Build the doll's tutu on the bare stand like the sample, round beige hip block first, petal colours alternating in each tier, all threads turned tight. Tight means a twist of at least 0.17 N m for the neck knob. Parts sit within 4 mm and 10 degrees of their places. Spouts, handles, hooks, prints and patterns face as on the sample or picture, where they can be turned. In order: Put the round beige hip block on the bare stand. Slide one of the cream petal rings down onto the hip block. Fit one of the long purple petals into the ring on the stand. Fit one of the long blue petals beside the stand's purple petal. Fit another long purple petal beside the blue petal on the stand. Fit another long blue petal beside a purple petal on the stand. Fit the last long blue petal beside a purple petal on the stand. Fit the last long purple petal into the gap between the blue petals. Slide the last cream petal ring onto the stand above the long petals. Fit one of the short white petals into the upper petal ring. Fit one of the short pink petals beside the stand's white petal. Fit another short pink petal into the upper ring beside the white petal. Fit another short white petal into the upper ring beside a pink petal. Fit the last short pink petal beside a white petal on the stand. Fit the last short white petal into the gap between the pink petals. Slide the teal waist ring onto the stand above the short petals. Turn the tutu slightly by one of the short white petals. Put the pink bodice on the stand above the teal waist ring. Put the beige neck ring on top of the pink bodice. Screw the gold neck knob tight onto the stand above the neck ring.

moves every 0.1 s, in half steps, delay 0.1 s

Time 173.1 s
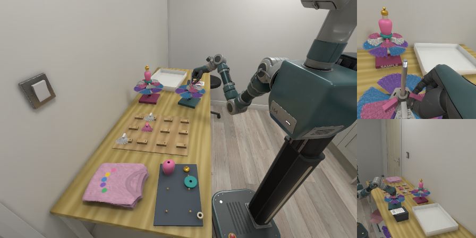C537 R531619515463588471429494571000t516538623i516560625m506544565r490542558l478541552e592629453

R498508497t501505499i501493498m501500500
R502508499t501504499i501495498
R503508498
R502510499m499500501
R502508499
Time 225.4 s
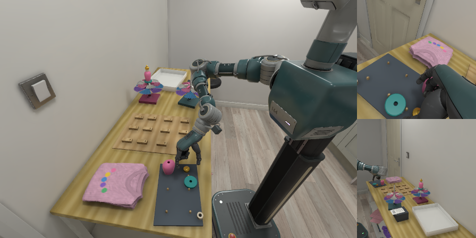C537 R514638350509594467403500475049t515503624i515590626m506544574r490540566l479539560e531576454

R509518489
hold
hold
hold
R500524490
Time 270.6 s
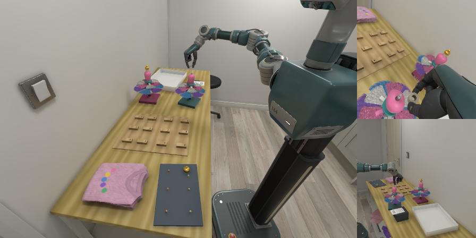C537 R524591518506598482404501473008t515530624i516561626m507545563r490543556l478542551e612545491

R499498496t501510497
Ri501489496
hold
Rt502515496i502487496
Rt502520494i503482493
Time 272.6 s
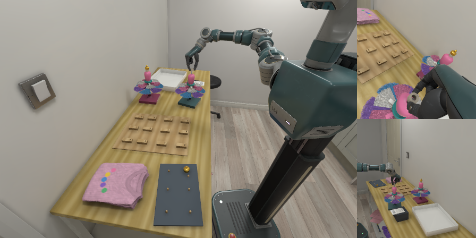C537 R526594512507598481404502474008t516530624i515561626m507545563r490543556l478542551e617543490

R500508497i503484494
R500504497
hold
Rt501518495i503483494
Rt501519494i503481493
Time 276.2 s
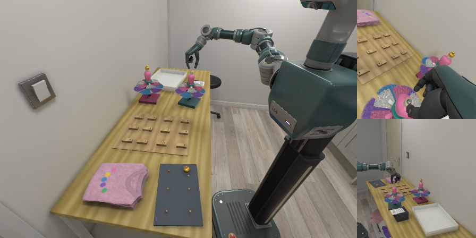C537 R527590512507598481404502474015t515525624i515569626m507543574r490540566l478539560e617543490

R562500505502502513500t500503500i500498500m500500501r500501500l501500500
R590514513503504522500t501510498i502489497m500500499r500500499l500500499
R599538523502506530500t500494502i499507502m500500502r500500501l500500501
R593564532502508535500
R573588544505508538500r500500501
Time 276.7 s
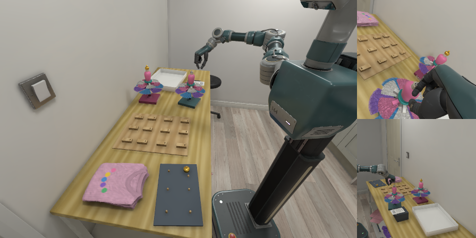C537 R545595515489598482404485477001t516534623i516558624m507543574r490540565l479539559e640548483

R552600549505508538500
R537606552505506538500
R531606551505506535500
R524602542505506531500e481626484
R513594530506506525500e469626480
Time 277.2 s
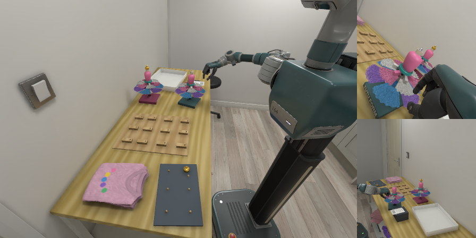C537 R556621528456589487413454481008t515530624i515563625m507543575r490540566l479539560e645577478

R501574512503504515500e468592486
R493548500
R492520496
hold
hold
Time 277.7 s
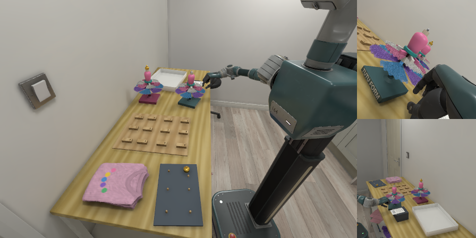C537 R556635531448585489417447482008t515530624i515563625m507543575r490540566l479539560e641590476

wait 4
R498498497
hold
hold
hold
R483504483
R468506469
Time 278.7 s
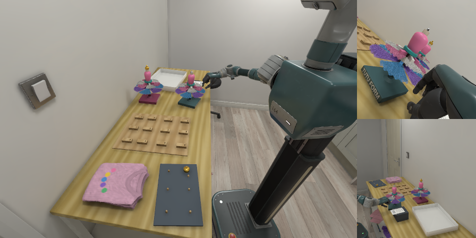C537 R555635530448585489417447482008t515530624i515563625m507543575r490540566l479539560e641590476

R467504470
R478500479
R486500488
R493500493
R499500491500504500500
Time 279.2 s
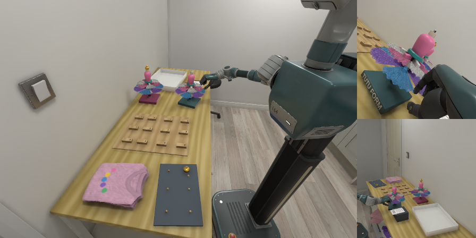C537 R549636526448585489417447483008t515530624i515563625m507543575r490540566l479539560e641591475

R502498489500510500500
R505498487502510499500
R505498489500508500500
hold
R499500498500502500500
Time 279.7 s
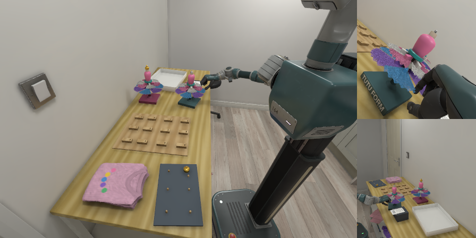C537 R550636524448585492416447488008t515530624i515563625m507543575r490540566l479539560e645591472

hold
hold
hold
R500498493500502500500
R501498492500504500500
R503498493
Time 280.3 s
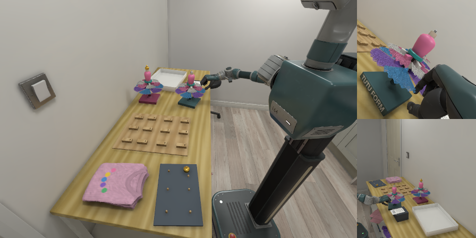C537 R550636523448585493416447489008t515530624i515563625m507543575r490540566l479539560e646591472

R502498496
R510500503
R519498509
R528492515
R529482517
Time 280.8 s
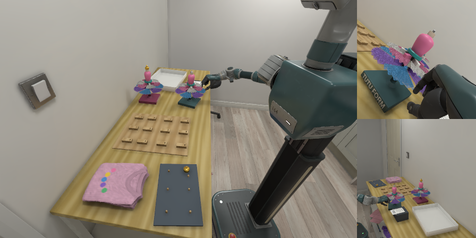C537 R554635525447585494416447490008t515530624i515563625m507543575r490540566l479539560e648591470

R521474512
R505464507
R486442505499498491500e494452526
R469418505497494482500e482420547
R450402501495490472500
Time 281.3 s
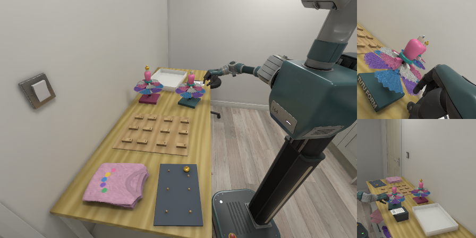C537 R555623528453588492413452489008t515530624i515563625m507543575r490540566l479539560e648581475

R438398499493488466500
R432394494492486461500
R430398488492486461500
R427410468495486462500
R423424449496488463500
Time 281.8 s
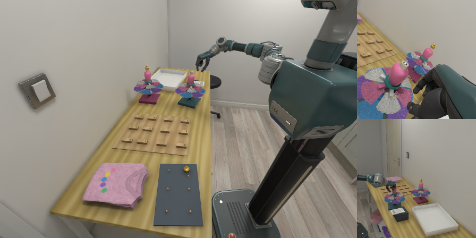C537 R539597526485597483404482480008t515530624i515563625m507543575r490540566l479539560e630556488

R430446434496488466500
R442466431497490471500
R460480443497494482500
R474488460500498493500
R491494480
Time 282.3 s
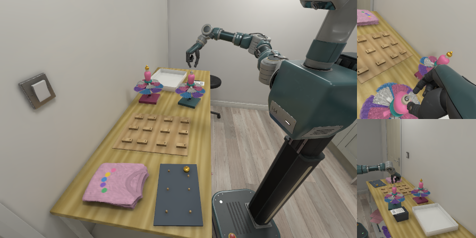C537 R526589512507598481404502474008t515530624i515563625m507543575r490540566l479539560e617550491

R499498491500500500500
hold
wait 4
R503500498
hold
hold
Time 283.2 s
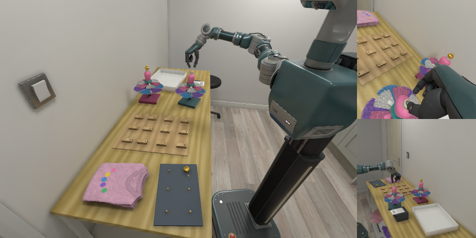C537 R526589511507598481404502474008t515530624i515563625m507543575r490540566l479539560e617550491

hold
R500498497t500499500i500503501
Rt499490502i500513503m499501511
Rt499475502i502526502m498513533
Rt500465500i505534499m498538547
Rt501467497i508529496m498555538
Rm502550518
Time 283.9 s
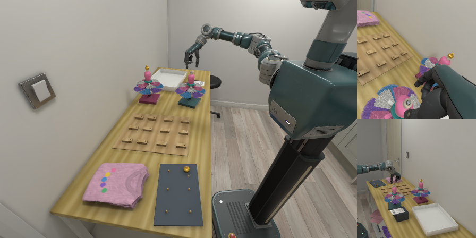C537 R526589511507598481404502474062t515502626i518594627m504564616r490540566l479539560e617550491

Rm502530503
Rt500497499m502513499
Ri500501500
R499502488t500505501i500490501m500493500
R497506475t500511501i500484501m500487500
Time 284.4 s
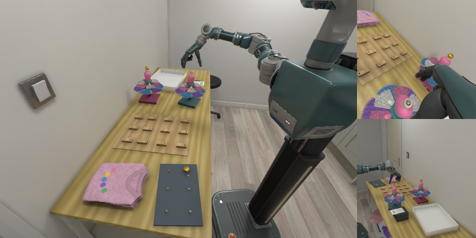C537 R526589511507598481404502474096t515488623i524605624m506606625r490540566l479539560e617550491

R492516450t500515501i500485501m500487500
R484524421t500513500i500488500m500488500
R477532397503500500500t499512500i500487500m500488500
R476538385504500502500t499513500i500488500m500488500
R475540381504500502500t500512500i500495500m500488500
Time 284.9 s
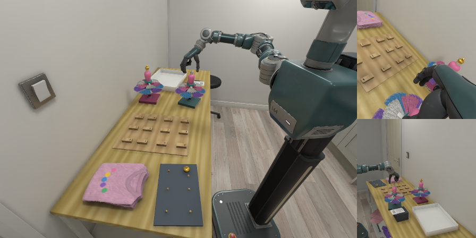C537 R522595494507598482404502473061t515507624i523582625m506586625r490540566l479539560e621549490

R476538382504500502500t500505500i500496500m500495500
R475538383504500502500t500503500m500496500
R474538382504500502500t500499500i500499500m500499500
R475540381504500502500t501509499i500496499m500495499r500500499l500500499
R475540381504500502500t500501500i500499500m500499500r500499500l500499500
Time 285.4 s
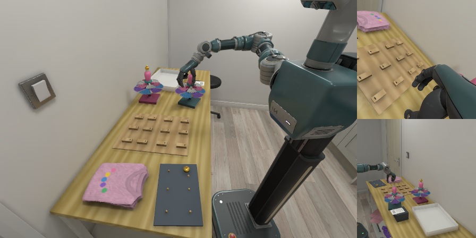C537 R516604467505599486404502473046t515515624i523576625m506577625r490540566l479539560e617547491

R478538381504500502500t500507500i500496500m500497500r500500499l500500499
R482538381504500502500t500498501i500502501m500501501r500500501l500500501
R488538379504500502500t500499500
R494540380506500501500i500502500
R500540381507500503500m500501500
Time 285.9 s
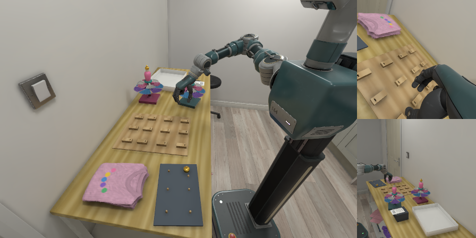C537 R511616434504599491404501473041t515519625i523576626m506575626r490540566l478539560e595553493

R504540380
R506538379504502502500
R507538381504502502500e386562463
R507538381504500502500
R507538381505500504500
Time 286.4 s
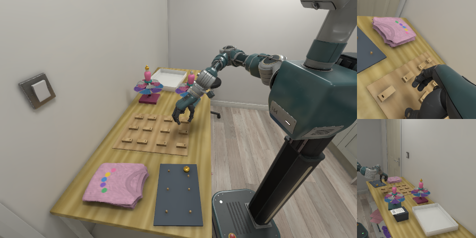C537 R511626403502600495404501473042t515518624i523576625m506576626r490540567l478539560e566570485

R508540379506500501500
R508540379506500501500
R506540383
R508542389504500502500e428562401
R507540412e450546418
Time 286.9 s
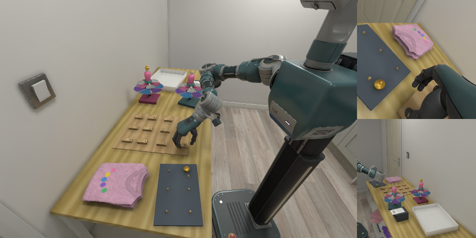C537 R512635376501600499404501473042t515518624i523576625m506576626r490540567l478539560e545586466

R504534443
R503524473
hold
hold
hold
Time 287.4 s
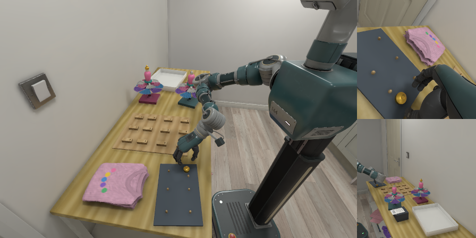C537 R513643363500600500404500473042t515518624i523576625m506576626r490540567l478539560e538594452

hold
R502520486
R503540476
R505544479
R501534492
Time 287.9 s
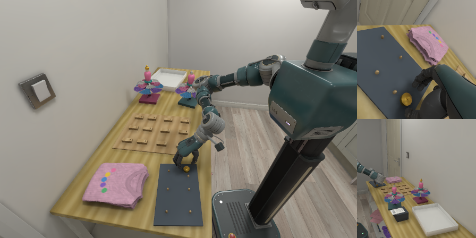C537 R513649360500600500404500473042t515518624i523576625m506576626r490540567l478539560e538598450

R502526499
R502522499
R503512498
hold
hold
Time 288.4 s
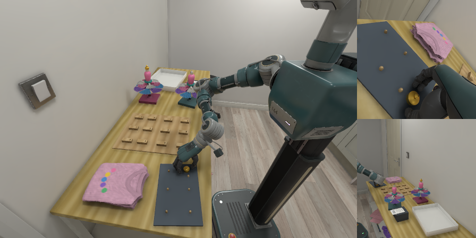C537 R513654360500600500404500473042t515518624i523576625m506576625r490540567l478539560e540600449

R502500499
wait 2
Rt500505500i500495500m500494500
Rt500511500i500489500m500489500
Rt500512500i500488500m500488500
Rt500502500i500498500m500498500r500500499
Rt501510498i500495499m500495498r500500498l500500498
